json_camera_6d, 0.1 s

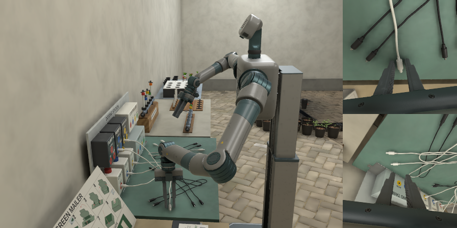R 30 9 2192, -48 88 -1, 49 26 -83, 25. L -6 420 1505, 4 100 7, 100 -5 4, 25. Base. Camera 887, -3 -95 -31
{"right": {"position": [0.030, 0.009, 2.192], "rotation": [0.724, 0.405, 0.558, 0.495, 0.258, -0.830], "gripper": 0.025}, "left": {"position": [-0.006, 0.420, 1.505], "rotation": [-0.041, -0.069, 0.997, 0.998, -0.046, 0.038], "gripper": 0.025}, "base": [0.000, 0.000, 0.000]}

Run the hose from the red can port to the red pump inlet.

{"right": {"position": [0.030, 0.009, 2.192], "rotation": [0.724, 0.406, 0.558, 0.495, 0.258, -0.830], "gripper": 0.025}, "left": {"position": [-0.006, 0.426, 1.506], "rotation": [-0.041, -0.070, 0.997, 0.998, -0.043, 0.038], "gripper": 0.025}, "base": [0.000, 0.000, 0.000]}
